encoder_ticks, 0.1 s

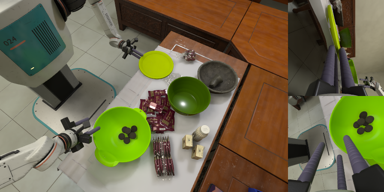R joints 110 67 44 135 -62 -39 -59, 371 -106 151, -8 63 -77, 92 35 19, 60. L joints 110 134 3 102 63 -68 104, 262 475 7, 100 -7 -3, 3 0 100, 15. Torso joints 442. Camera 692 -148 847, -26 39 -88, 84 55 -1
3295,2810,2543,3588,1337,1603,1382,60,3297,3569,2087,3203,2770,1274,3231,15,442

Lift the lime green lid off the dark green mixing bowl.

3293,2807,2541,3587,1330,1607,1385,60,3303,3568,2081,3198,2769,1278,3230,0,442
